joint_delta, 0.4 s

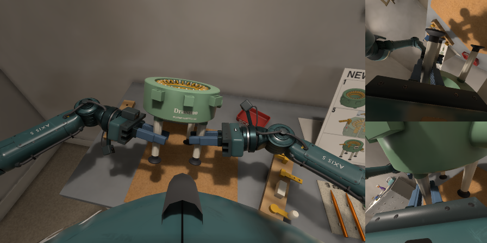R joints 24 48 -50 112 -54 35 -51, 390 -32 162, 13 98 -14, 86 -18 -47, 21. L joints 41 46 -59 98 -40 64 -60, 376 50 182, -29 -95 -14, 85 -20 -48, 20. Torso joints 410. Base. Head 0 49. Camera 108 0 552, 66 0 -75, 0 -100 0

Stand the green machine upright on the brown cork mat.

R490484494481411492364479 L460486514482424488319480 B500500500
